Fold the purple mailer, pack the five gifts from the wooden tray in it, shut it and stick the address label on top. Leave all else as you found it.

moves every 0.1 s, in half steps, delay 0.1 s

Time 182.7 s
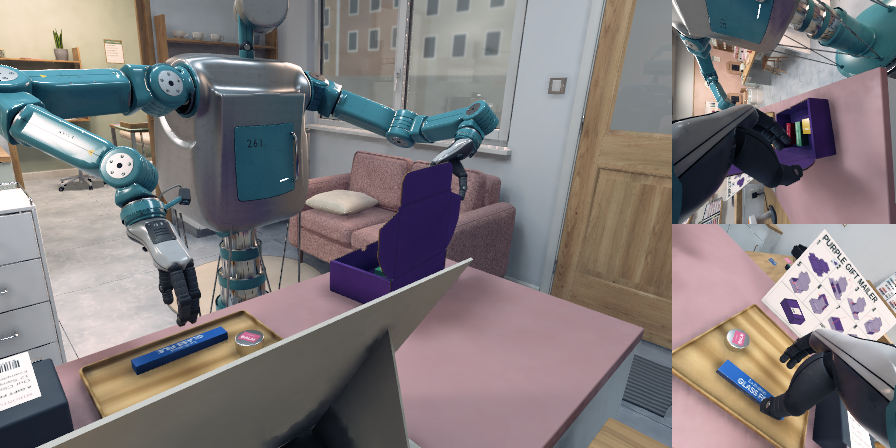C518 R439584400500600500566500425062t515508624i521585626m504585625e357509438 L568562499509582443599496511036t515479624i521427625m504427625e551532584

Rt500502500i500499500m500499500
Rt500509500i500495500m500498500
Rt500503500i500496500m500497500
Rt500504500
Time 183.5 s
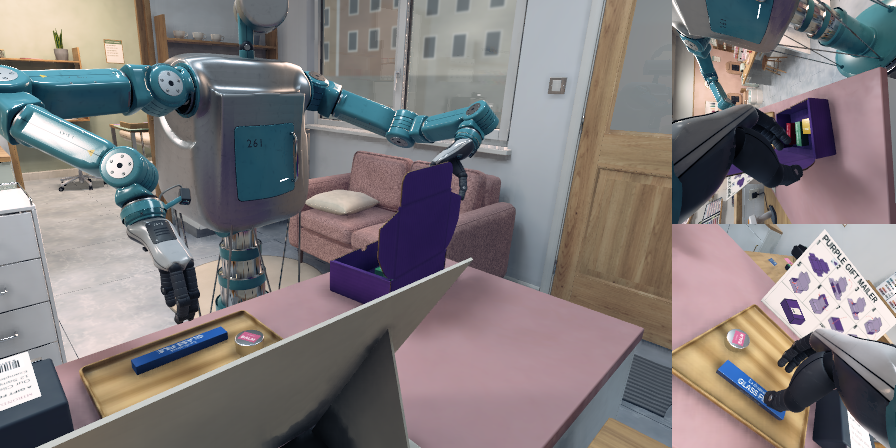C518 R439584400500600500566500425042t515519624i521575626m504577625e357509438 L568562499509582443599496511036t515479624i521427625m504427625e551532584

Rt500508499i500494499m500496500
Rt499496500i500503500m500499500
R500504500
R503526499
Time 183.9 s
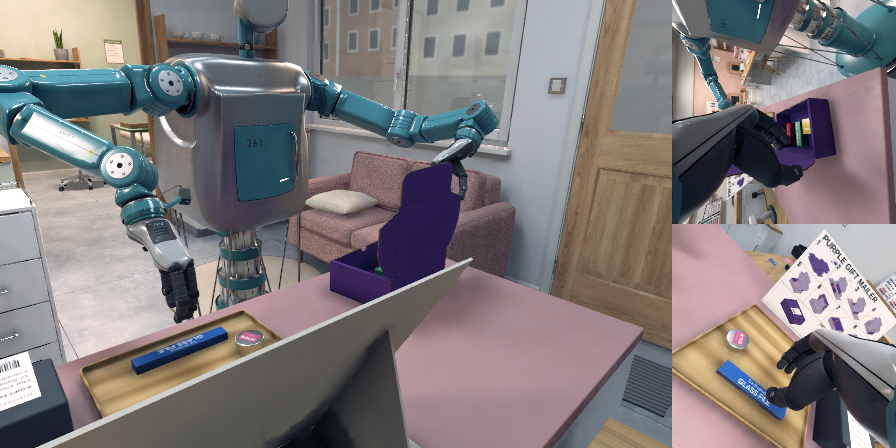C518 R439584400500600499566500425035t515523624i521571625m504574625e357509438 L568562499509582443599496511036t515479624i521427625m504427625e551532584

R503550499
R503558499
R502556501
R502552501
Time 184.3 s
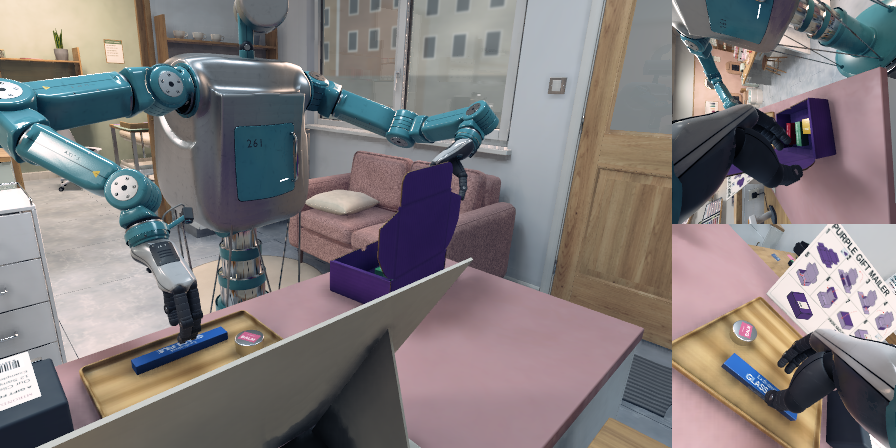C518 R439595400500600500566500425040t515519624i521574625m504574625e359517438 L568562499509582443599496511036t515479624i521427625m504427625e551532584

R500546500
R500528500
hold
hold
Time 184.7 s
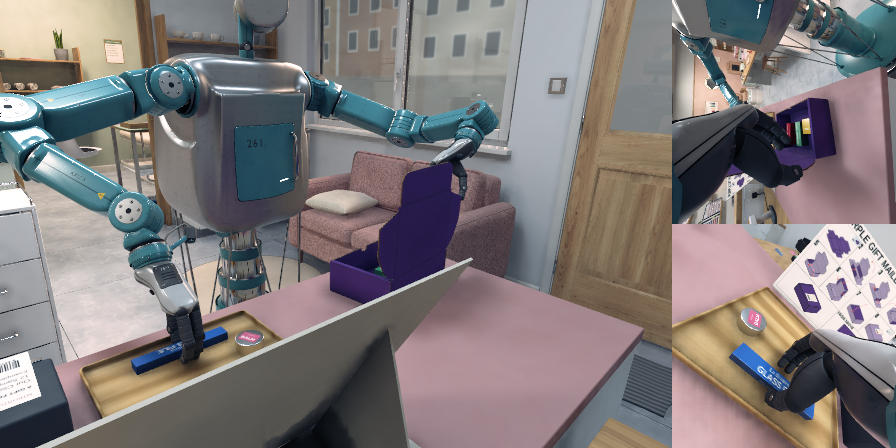C518 R439601400500600500566500425040t515519624i521574625m504574625e360521438 L568562499509582443599496511036t515479624i521427625m504427625e551532584

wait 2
Rt500502500i500498500m500498500
Rt500505500i500496500m500496500
Ri500496500m500496500
Ri500496500m500496500
Rt500503500i500496500m500496500
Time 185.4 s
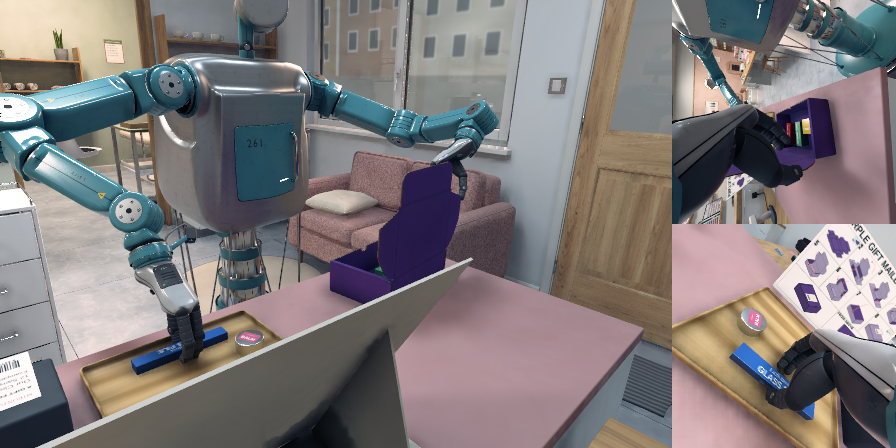C518 R439601400500600500566500425033t515523624i521571625m504571625e360521438 L568562499509582443599496511036t515479624i521427625m504427625e551532584

Rt500503500i500496500m500496500
Rt500503500i500496500m500496500
Rt500503500i500496500m500496500
Rt500503500i500496500m500496500
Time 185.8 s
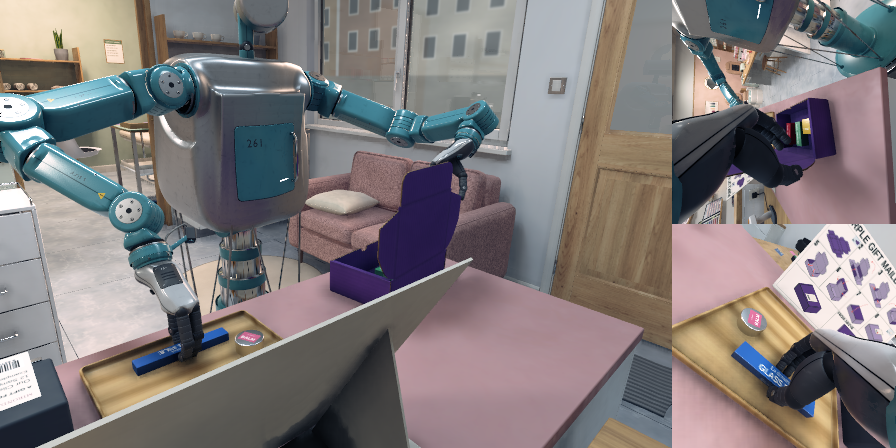C518 R439601400500600500566500425025t515526624i521566625m504566625e360521438 L568562499509582443599496511036t515479624i521427625m504427625e551532584

Rt500504500i500496500m500496500
Rt500503500i500499500m500499500
Rt501511497i500494498m500498499
Rt502518494i500489496m500495497
Rt502520493i499488495m500494497
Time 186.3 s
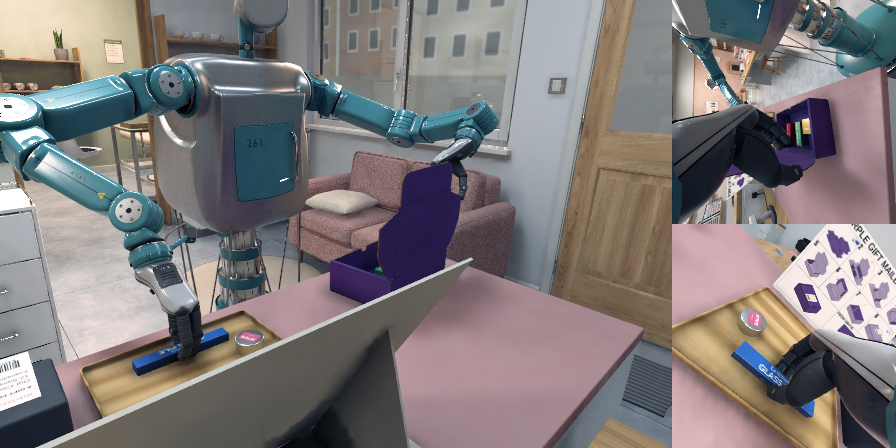C518 R439601400500600500566500425020t515528624i521563625m504564625e360521438 L568562499509582443599496511036t515479624i521427625m504427625e551532584

Rt502520494i499486496m500492498
Rm500493498
hold
hold
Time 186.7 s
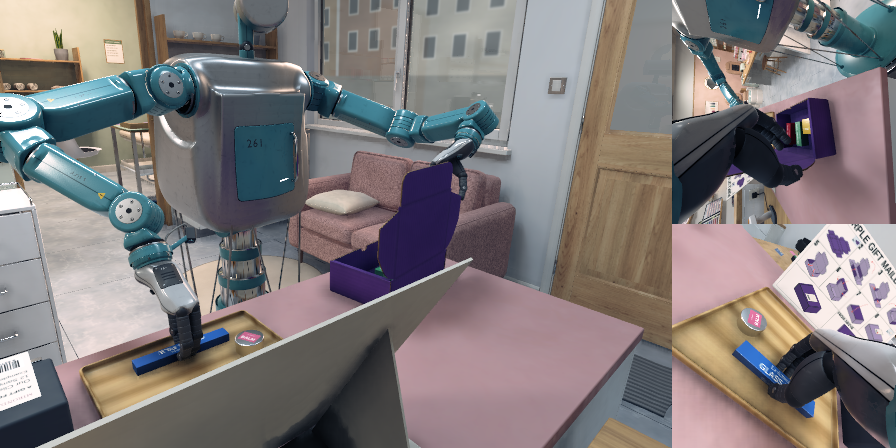C518 R439601400500600499566500425018t515529624i521562625m504563625e360521438 L568562499509582443599496511036t515479624i521427625m504427625e551532584

R498472499502498501500
R498438499
R502408501500498500500
R508400507500496500500
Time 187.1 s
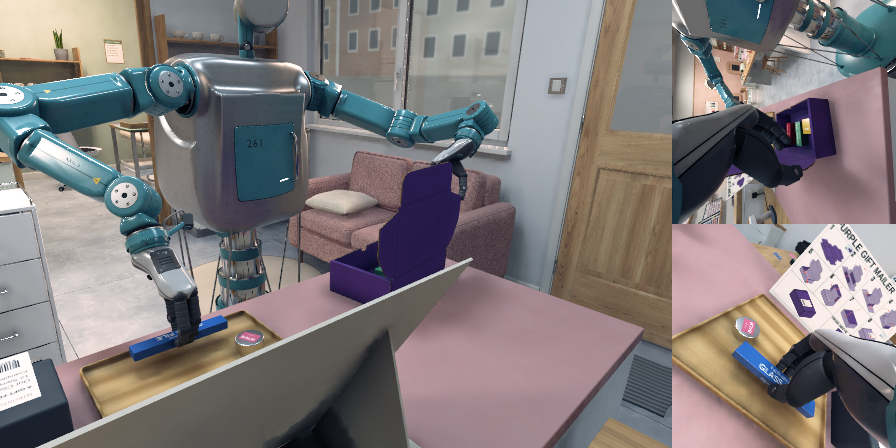C518 R439593400500600500567500426018t515529624i521562626m504563625e359517438 L568562499509582443599496511036t515479624i521427625m504427625e551532584

R540424529
R574458553503496499500
R595482565503496499500
R599494569500496500500e572594481
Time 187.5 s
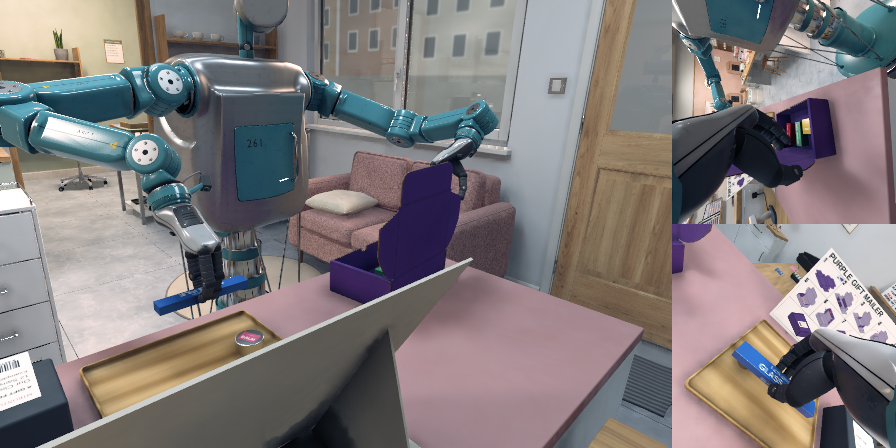C518 R453579409500600501569501428018t515529624i521562626m504563625e363520436 L568562499509582443599496511036t515479624i521427625m504427625e551532584

R601498570500496500500
R601496570498496499500
R601498572500496500500
R599498571500496500500
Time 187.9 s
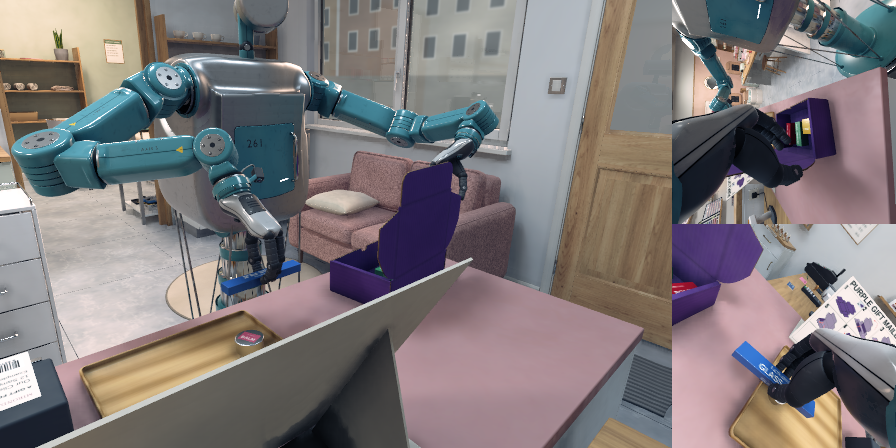C518 R472578423500600500571500430018t515529624i521562626m504563625e378534434 L568562499509582443599496511036t515479624i521427625m504427625e551532584

R599498571500496500500t501519494m501493497
R599498571500496500500e615536513
R597498575500496500500
R594500578500496500500
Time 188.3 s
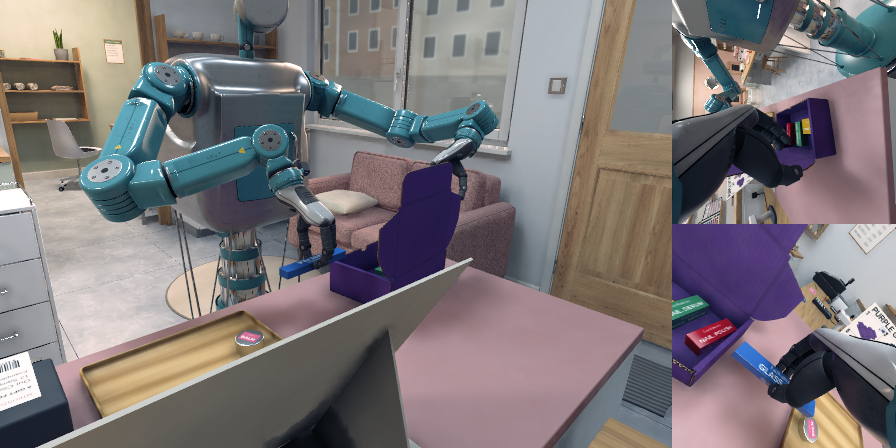C518 R493578438500600501573501432018t515529624i521562626m504563625e403546436 L568562499509582443599496511036t515479624i521427625m504427625e551532584

R590502583500496500500
R588502587499496497500
R586502588499496497500e595504548
R581506584500496500500e588498550
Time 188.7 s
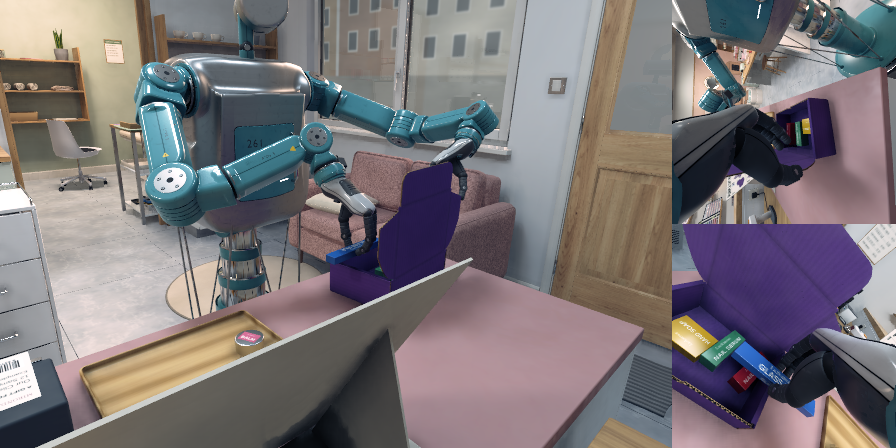C518 R513578457500600500575500434018t515529624i521562626m504563625e426550444 L568562499509582443599496511036t515479624i521427625m504427625e551532584

R567522570500496500500e567502548
R551540550
R529548524
R510550506
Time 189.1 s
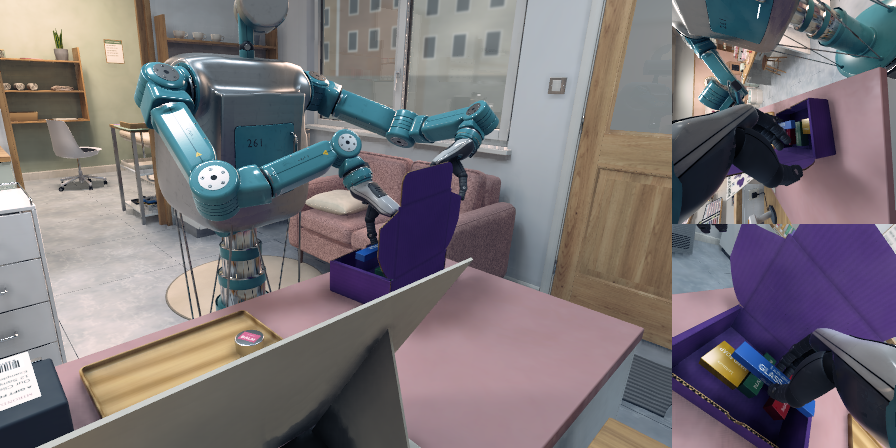C518 R526584470499600500576501435018t515529624i521562626m504563625e441551454 L568562499509582443599496511036t515479624i521427625m504427625e551531584

R501544498
R499536497
R500522500
R500508500
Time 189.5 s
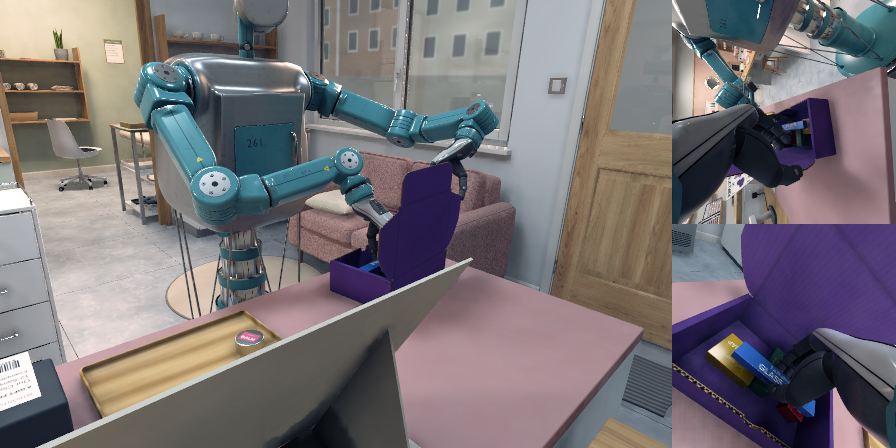C518 R526593470500600500576500435018t515529624i521562626m504563625e440554457 L568562499509582443599496511036t515479624i521427625m504427625e551531584

hold
hold
Rt500510498i500493498m500496499
Rt501500500i500499500m500499500
Rt500499500i500501500m500501500
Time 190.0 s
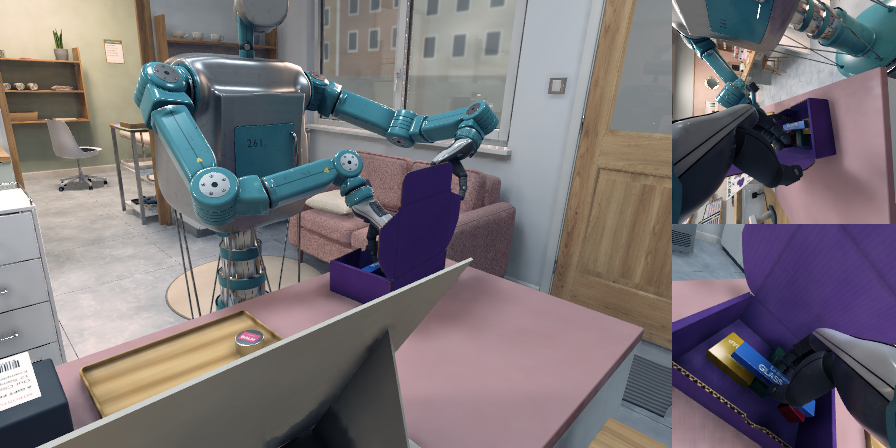C518 R526593470500600500576500435020t515528624i521562626m504563626e440555457 L568562499509582443599496511036t515479624i521427625m504427625e551531584

Rt500499500i500502500m500502500
Rt500499500i500502500m500503500
Rt500498500i500503500m500503500
Rt500492500i500509500m500508500
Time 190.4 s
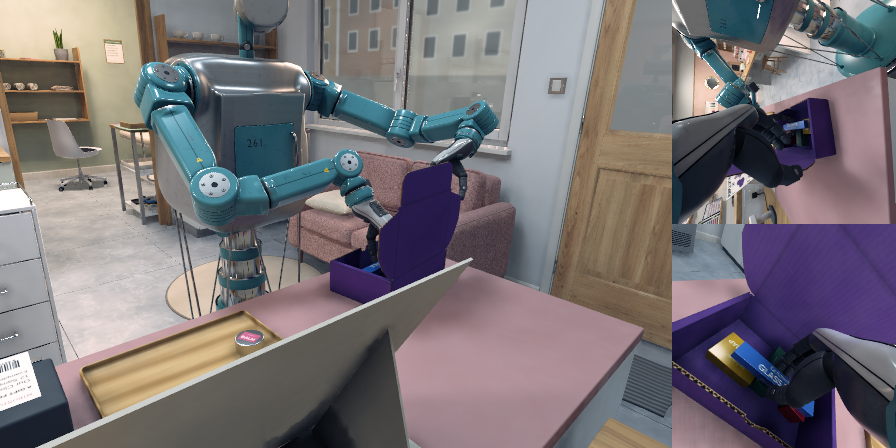C518 R526593470500600500576500436024t515526624i521565626m504566626e440555457 L568562499509582443599496511036t515479624i521427625m504427625e551531584

Rt500487500i500514500m500513500
Rt500484500i500517500m500517500
hold
hold
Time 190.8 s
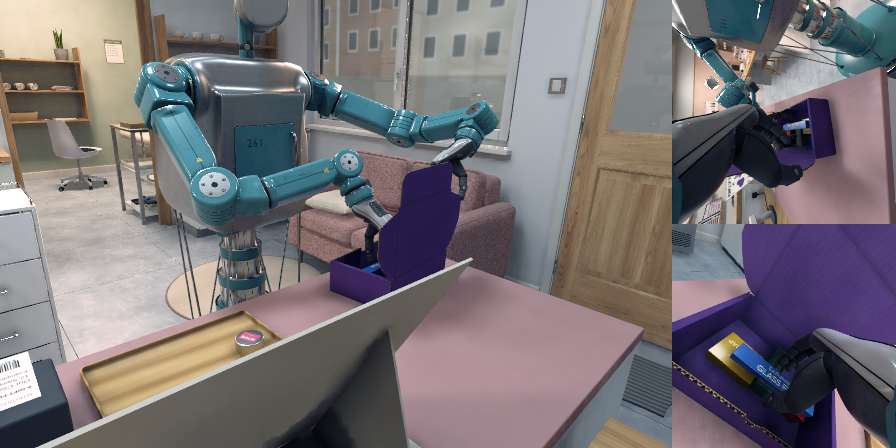C518 R526593470500600500576500435054t515512625i521581626m504581626e440555457 L568562499509582443599496511036t515479624i521427625m504427625e551531584

hold
hold
hold
R500488500
R500464500
